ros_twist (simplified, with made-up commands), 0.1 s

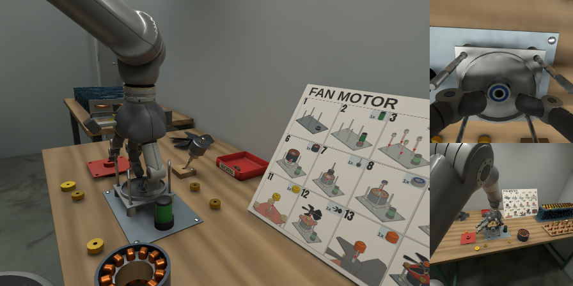R 448 -407 848, 1 3 -100, 13 99 3, 30, tips 0 -28 158, 30 124 157, 0 25 160, -30 124 157. Camera 223 -852 1111, 66 67 -33, 73 -69 5

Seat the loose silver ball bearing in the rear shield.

twist: {linear: {x: 0.000, y: 0.000, z: 0.000}, angular: {x: 0.00, y: 0.00, z: 0.00}}
gripper: {position: 0.030}
thumb: {thumb_x: 0.000, thumb_y: 0.000, thumb_z: 0.000}
index: {index_x: 0.000, index_y: 0.000, index_z: 0.000}
middle: {middle_x: 0.000, middle_y: 0.000, middle_z: 0.000}
ring: {ring_x: 0.000, ring_y: 0.000, ring_z: 0.000}
